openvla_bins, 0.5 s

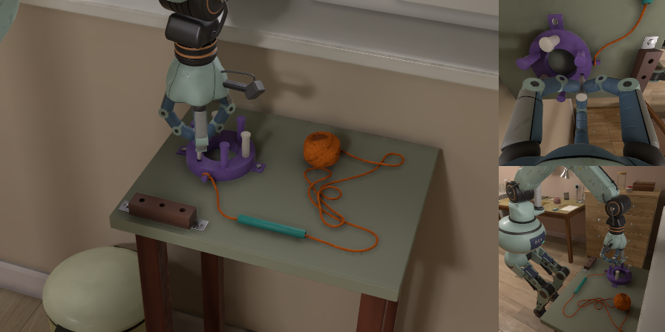R -76 -38 1210, -1 78 62, -79 37 -48, 7, tips 0 -12 132, 10 5 132, -11 6 131. Base. Camera 777, 1 -79 -62

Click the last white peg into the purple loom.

128 132 131 128 128 128 0 128 128 128 128 128 128 128 128 128 128 128 128
